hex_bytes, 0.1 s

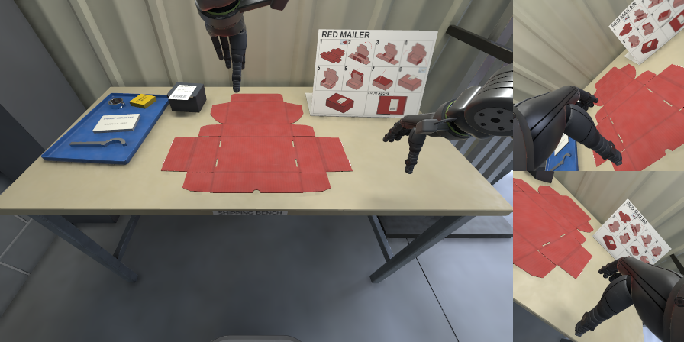R 309 312 344, 0 100 0, 0 0 100, 81, tips 13 -10 103, 18 89 104, 3 90 105, -11 90 102, -24 88 86. L -35 172 411, 0 100 0, 0 0 -100, 81, tips 13 10 103, 18 -89 104, 3 -90 105, -11 -90 102, -24 -88 86. Base. Head 0 47. Camera 1259, 0 73 68, 100 0 0

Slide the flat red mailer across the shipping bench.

8008008008008008000008008008008008008008008008008008008008008008008008008008008008000008CD78081A80D7B37E68007DA8008007F3800800800800800800800800800
